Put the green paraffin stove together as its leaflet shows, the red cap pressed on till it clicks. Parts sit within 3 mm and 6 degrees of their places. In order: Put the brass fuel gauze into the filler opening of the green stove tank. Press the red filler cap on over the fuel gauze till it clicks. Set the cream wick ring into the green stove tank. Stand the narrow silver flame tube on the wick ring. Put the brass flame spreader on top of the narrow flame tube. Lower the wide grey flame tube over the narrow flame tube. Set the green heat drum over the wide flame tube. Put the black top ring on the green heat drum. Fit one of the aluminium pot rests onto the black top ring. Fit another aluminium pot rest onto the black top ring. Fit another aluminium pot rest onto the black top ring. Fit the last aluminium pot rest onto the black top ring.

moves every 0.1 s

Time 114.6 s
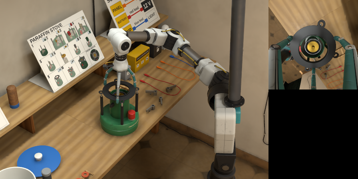C537 R493827687496600502507498600168t500410700i578547700m422547700e563779738

hold
R501498498
R502499498i465483506m533484506
R502501497
R502505498501501500500
R501508498
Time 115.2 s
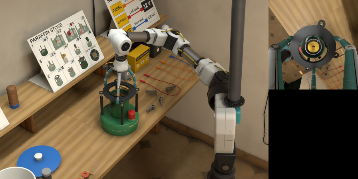C537 R493827687496600502507498600168t500410700i578547700m422547700e563779738

R501511499
R501512499
R501512499
hold
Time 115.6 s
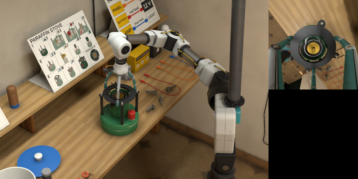C537 R493832687496600503508497600168t500410700i578547700m422547700e563781739

R501502498
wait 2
R501499499t500511502i483492504m517492504
Rt500499500i500500501m500500501
Ri501500500m499500500
Rt500498500i501500500m499500500
Rt500499500i501501500m499500500
Rt500498500i501501500
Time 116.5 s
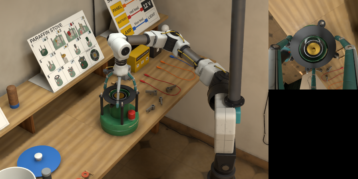C537 R493833687496600503508497600174t500407700i580549700m419549700e563782739

R501499498
Rt500498500i501500500
R501494499t500499500i501499500
R500486500
R500480502501499503500t500505500i496496500m503496500
R500479506502499506500
